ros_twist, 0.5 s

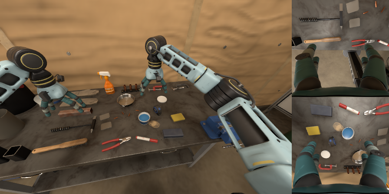R 554 -120 280, 0 0 -100, 0 100 0, 112, tips 19 -66 131, 19 66 131, -19 66 131, -19 -66 131. L 488 292 271, 0 0 -100, 0 -100 0, 112, tips 19 66 131, 19 -66 131, -19 -66 131, -19 66 131. Camera 138 -12 596, 75 -12 -65, -16 -99 0

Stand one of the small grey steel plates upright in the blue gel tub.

right_twist: {linear: {x: 0.000, y: 0.000, z: -0.092}, angular: {x: 0.00, y: 0.00, z: 0.00}}
right_gripper: {position: 0.112}
right_thumb: {thumb_x: 0.000, thumb_y: 0.000, thumb_z: 0.000}
right_index: {index_x: 0.000, index_y: 0.000, index_z: 0.000}
right_middle: {middle_x: 0.000, middle_y: 0.000, middle_z: 0.000}
right_ring: {ring_x: 0.000, ring_y: 0.000, ring_z: 0.000}
left_twist: {linear: {x: 0.001, y: 0.000, z: -0.092}, angular: {x: 0.00, y: 0.00, z: 0.00}}
left_gripper: {position: 0.112}
left_thumb: {thumb_x: 0.000, thumb_y: 0.000, thumb_z: 0.000}
left_index: {index_x: 0.000, index_y: 0.000, index_z: 0.000}
left_middle: {middle_x: 0.000, middle_y: 0.000, middle_z: 0.000}
left_ring: {ring_x: 0.000, ring_y: 0.000, ring_z: 0.000}
